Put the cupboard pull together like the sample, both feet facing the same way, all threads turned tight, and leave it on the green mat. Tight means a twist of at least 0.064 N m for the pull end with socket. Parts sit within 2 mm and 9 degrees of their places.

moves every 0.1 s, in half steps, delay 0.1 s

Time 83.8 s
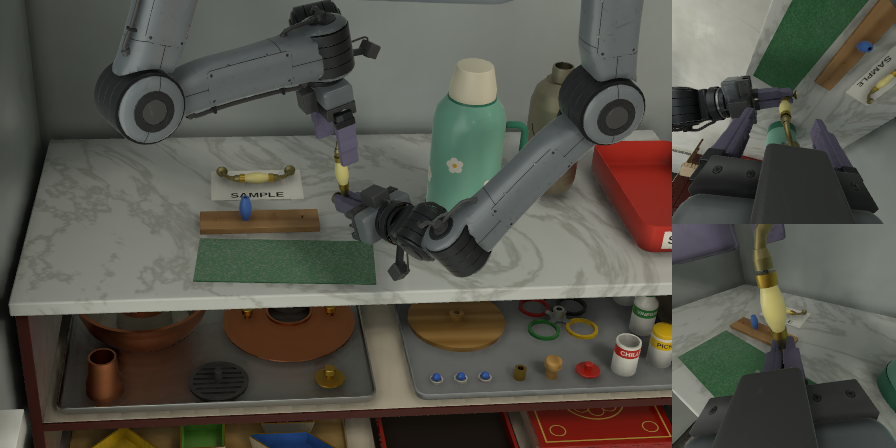C531 R510729651443522579577480561008e598659603 L508702645517598512448499585082e442653581

L500500500490440492500
L500500500495480497500
hold
hold
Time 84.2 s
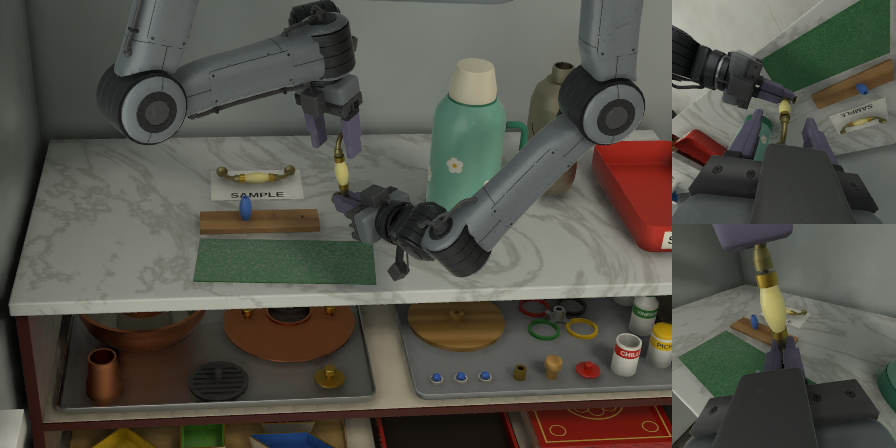C531 R510729651443522579577480561008e598659603 L508702645517598511421507560051e443653581

hold
hold
L502500506500500500485
L501500510500500500460
L500500508502500499460
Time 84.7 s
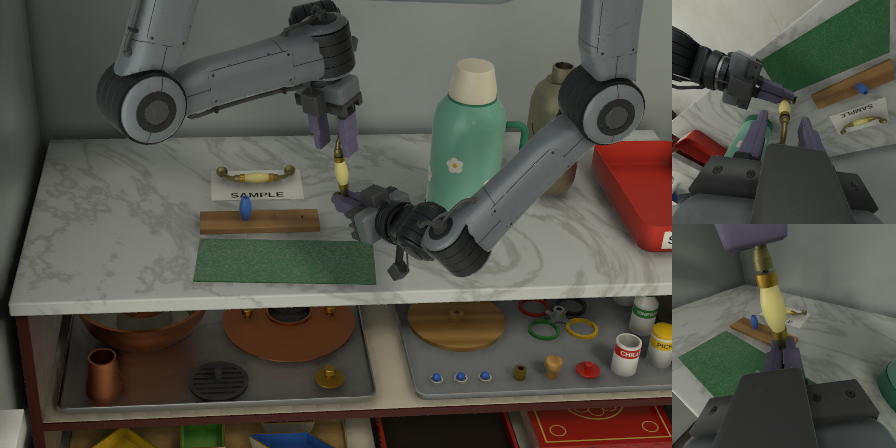C531 R510729651443522579577480561008e598659603 L508702645517598511421507561044e443653581

L501500502502500499460
hold
L498500501500500500467
hold
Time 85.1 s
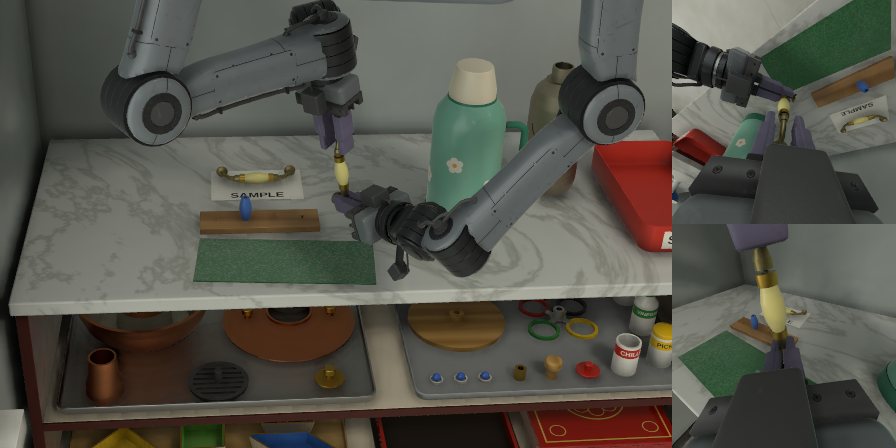C531 R510729651443522579577480561008e598659603 L508702646518598512421507561019e444653580

hold
hold
L500500500501508502500
L500500500508546506500
